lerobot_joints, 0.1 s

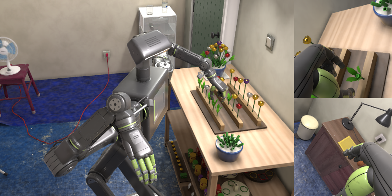R joints 92 113 -34 129 -82 112 -133, 198 -459 434, -1 -1 -100, 82 -57 0, 96, tips 15 -12 123, 21 106 124, 4 106 125, -13 107 122, -28 104 102. L joints 77 115 -92 122 94 -39 -12, 303 457 163, -1 0 -100, -97 26 1, 29, tips 15 -16 124, 15 -77 125, 6 -43 75, -10 -40 66, -21 -39 59. Torso joints 453. Base. Camera 478 -1122 1149, -31 79 -53, 93 36 -2
{"right_j1.pos": 92.0, "right_j2.pos": 113.4, "right_j3.pos": -33.6, "right_j4.pos": 129.2, "right_j5.pos": -81.9, "right_j6.pos": 111.8, "right_j7.pos": -132.6, "right_grip.pos": 100, "right_thumb_x.pos": 15.0, "right_thumb_y.pos": -12.0, "right_thumb_z.pos": 123.1, "right_index_x.pos": 21.1, "right_index_y.pos": 105.7, "right_index_z.pos": 124.2, "right_middle_x.pos": 4.0, "right_middle_y.pos": 106.3, "right_middle_z.pos": 125.3, "right_ring_x.pos": -12.5, "right_ring_y.pos": 106.7, "right_ring_z.pos": 121.6, "right_little_x.pos": -28.1, "right_little_y.pos": 104.4, "right_little_z.pos": 102.2, "left_j1.pos": 76.9, "left_j2.pos": 115.2, "left_j3.pos": -92.5, "left_j4.pos": 122.4, "left_j5.pos": 94.1, "left_j6.pos": -38.8, "left_j7.pos": -11.8, "left_grip.pos": 30, "left_thumb_x.pos": 15.2, "left_thumb_y.pos": -16.2, "left_thumb_z.pos": 124.3, "left_index_x.pos": 15.4, "left_index_y.pos": -76.9, "left_index_z.pos": 125.1, "left_middle_x.pos": 6.2, "left_middle_y.pos": -43.2, "left_middle_z.pos": 74.6, "left_ring_x.pos": -9.9, "left_ring_y.pos": -40.2, "left_ring_z.pos": 66.4, "left_little_x.pos": -21.0, "left_little_y.pos": -39.0, "left_little_z.pos": 59.3, "t1.pos": 452.5, "forward.pos": 0.0, "left.pos": 0.0, "turn_left.pos": 0.0}

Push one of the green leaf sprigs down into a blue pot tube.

{"right_j1.pos": 92.0, "right_j2.pos": 113.4, "right_j3.pos": -33.6, "right_j4.pos": 129.2, "right_j5.pos": -81.9, "right_j6.pos": 111.7, "right_j7.pos": -132.5, "right_grip.pos": 100, "right_thumb_x.pos": 14.9, "right_thumb_y.pos": -12.0, "right_thumb_z.pos": 123.1, "right_index_x.pos": 21.1, "right_index_y.pos": 105.6, "right_index_z.pos": 124.3, "right_middle_x.pos": 3.9, "right_middle_y.pos": 106.3, "right_middle_z.pos": 125.3, "right_ring_x.pos": -12.6, "right_ring_y.pos": 106.7, "right_ring_z.pos": 121.6, "right_little_x.pos": -28.2, "right_little_y.pos": 104.3, "right_little_z.pos": 102.2, "left_j1.pos": 77.9, "left_j2.pos": 113.8, "left_j3.pos": -93.1, "left_j4.pos": 120.1, "left_j5.pos": 100.3, "left_j6.pos": -40.4, "left_j7.pos": -22.0, "left_grip.pos": 30, "left_thumb_x.pos": 15.3, "left_thumb_y.pos": -15.8, "left_thumb_z.pos": 124.5, "left_index_x.pos": 15.6, "left_index_y.pos": -77.6, "left_index_z.pos": 125.8, "left_middle_x.pos": 6.2, "left_middle_y.pos": -43.2, "left_middle_z.pos": 74.7, "left_ring_x.pos": -9.9, "left_ring_y.pos": -40.3, "left_ring_z.pos": 66.6, "left_little_x.pos": -21.5, "left_little_y.pos": -38.9, "left_little_z.pos": 59.1, "t1.pos": 452.5, "forward.pos": 0.0, "left.pos": 0.0, "turn_left.pos": 0.0}
